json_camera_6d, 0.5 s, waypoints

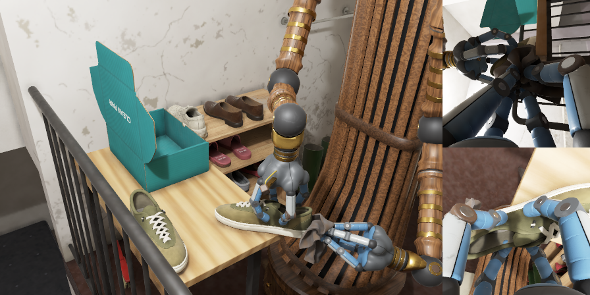R 158 176 1102, -2 86 51, -23 -50 83, 46, tips 0 -33 177, 39 -12 177, -2 33 175, -36 13 178. L 284 229 1095, -93 -34 12, -1 34 94, 19, tips 0 30 172, 15 13 185, 2 -9 183, -13 7 185. Base. Camera 777, 1 -86 -51
{"right": {"position": [0.158, 0.176, 1.102], "rotation": [-0.974, 0.102, -0.201, -0.225, -0.503, 0.834], "gripper": 0.046, "thumb": [0.000, -0.033, 0.177], "index": [0.039, -0.012, 0.177], "middle": [-0.002, 0.033, 0.175], "ring": [-0.036, 0.013, 0.178]}, "left": {"position": [0.284, 0.229, 1.095], "rotation": [0.362, -0.877, 0.316, -0.007, 0.336, 0.942], "gripper": 0.019, "thumb": [0.000, 0.030, 0.172], "index": [0.015, 0.013, 0.185], "middle": [0.002, -0.009, 0.183], "ring": [-0.013, 0.007, 0.185]}, "base": [0.000, 0.000, 0.000]}

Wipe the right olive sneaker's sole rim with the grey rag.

{"right": {"position": [0.160, 0.175, 1.103], "rotation": [-0.948, 0.154, -0.278, -0.318, -0.491, 0.811], "gripper": 0.032, "thumb": [0.000, -0.017, 0.170], "index": [0.014, -0.003, 0.167], "middle": [0.001, 0.015, 0.167], "ring": [-0.006, 0.002, 0.164]}, "left": {"position": [0.275, 0.232, 1.095], "rotation": [0.362, -0.877, 0.317, -0.010, 0.336, 0.942], "gripper": 0.004, "thumb": [0.000, 0.020, 0.167], "index": [-0.043, 0.000, 0.144], "middle": [0.000, 0.042, 0.145], "ring": [0.043, 0.000, 0.143]}, "base": [0.000, 0.000, 0.000]}
